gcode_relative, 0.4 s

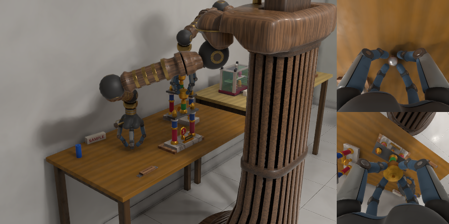R 443 1 1041, 0 1 -100, 26 97 1, 50, tips 0 -34 178, 35 0 178, 0 35 178, -34 1 178. L 617 232 751, 0 0 -100, 70 71 0, 40, tips 0 30 179, 29 0 178, 0 -30 178, -30 0 179. Base. Camera -878 1619 1713, 62 -70 -36, -75 -66 -1

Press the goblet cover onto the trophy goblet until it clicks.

T1 G91 G1 X0.2 Y0.3 Z-4.4 A0.0 B0.0 C0.0 S34.5
T2 G91 G1 X-0.4 Y-0.3 Z-0.1 A0.0 B0.0 C0.0 S40.5
